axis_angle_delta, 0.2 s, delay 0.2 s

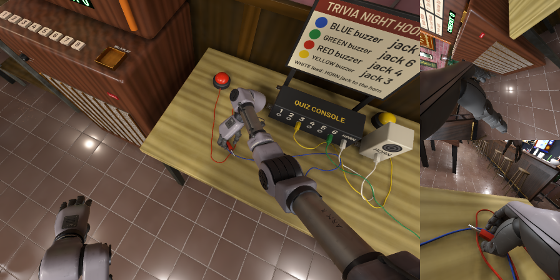R 514 -177 23, -20 -4 -98, -21 98 0, 28, tips 15 26 124, 22 68 125, 5 68 125, -11 40 66, -27 38 59. L 329 377 131, 4 40 -92, -100 7 -2, 96, tips 15 12 123, 26 -105 124, 5 -106 125, -16 -106 122, -40 -102 103. Base. Camera 217 -14 819, 39 -9 -92, -24 -97 0

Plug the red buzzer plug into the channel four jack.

right position: 0.0 0.0 -0.5; rotation: -0.13 -0.98 -0.14 0.2; gripper: 2.8; thumb: 0.0 0.0 0.0; index: 0.0 0.1 0.0; middle: 0.0 0.1 0.0; ring: 0.0 0.0 0.0; little: 0.0 0.0 0.0
left position: 0.0 0.0 0.0
base: 0.0 0.0 0.0
